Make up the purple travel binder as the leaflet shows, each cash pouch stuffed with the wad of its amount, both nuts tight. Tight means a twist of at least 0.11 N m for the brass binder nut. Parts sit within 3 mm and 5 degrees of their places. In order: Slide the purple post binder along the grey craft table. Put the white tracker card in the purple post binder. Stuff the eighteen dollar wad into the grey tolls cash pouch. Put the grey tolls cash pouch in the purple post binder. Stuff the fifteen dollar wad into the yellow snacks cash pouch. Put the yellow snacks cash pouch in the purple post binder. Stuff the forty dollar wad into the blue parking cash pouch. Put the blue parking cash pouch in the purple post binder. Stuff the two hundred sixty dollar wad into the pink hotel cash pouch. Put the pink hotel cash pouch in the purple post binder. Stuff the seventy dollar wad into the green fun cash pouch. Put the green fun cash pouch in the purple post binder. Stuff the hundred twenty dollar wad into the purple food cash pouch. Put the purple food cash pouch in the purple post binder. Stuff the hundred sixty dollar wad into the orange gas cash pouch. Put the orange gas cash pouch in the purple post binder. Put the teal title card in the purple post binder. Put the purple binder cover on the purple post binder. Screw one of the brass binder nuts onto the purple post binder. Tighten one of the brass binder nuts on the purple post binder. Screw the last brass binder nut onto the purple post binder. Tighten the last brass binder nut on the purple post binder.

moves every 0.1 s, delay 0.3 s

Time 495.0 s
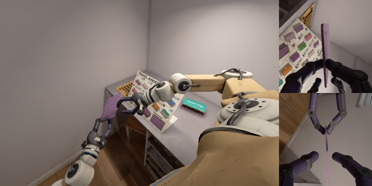C539 R475599344416554507447416511024t500480646i500520647e590554337 L457609335515502599447416510000t500506645i500493646e409578237 E460539

R491502498505495499500t500506500i500494500
R487503498506494498500t500506500i500495500
R486505499t500506500i500494500
R488505499t500506500i500494500
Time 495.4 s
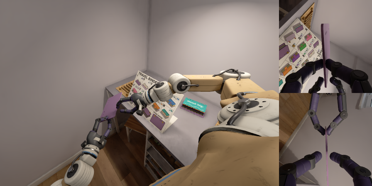C539 R473599344416554506446416506011t500487646i500514647e588556338 L457609335515503599447416510000t500506645i500493646e409578237 E460539

R494503498501500500500i500494500
Rt500506497i500491496 Lt500473483i500543465
Rt500518490i500474485
Rt500528481i500460470
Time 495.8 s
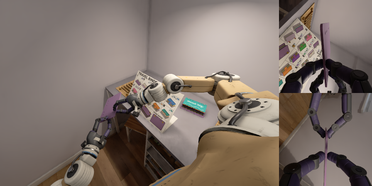C539 R469602344416555505445416501000t500492647i500509648e583559339 L457609335514503599447416510000t500506645i500493646e409578237 E460539

Rt500531478i500457466
Ri500457466
Lt500479488i500535476
Lt500492497i500513494
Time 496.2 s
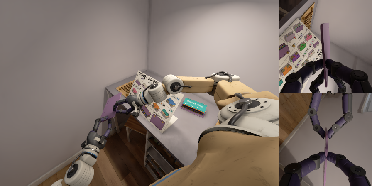C539 R469602344416555505445416501000t500495645i500508646e583559340 L457609335515503599447416510000t500506645i500493646e409578237 E460539

Lt500501500i500499500
Lt500503500i500497500
Lt500505500i500496500
R499498498 Lt500513500i500489500
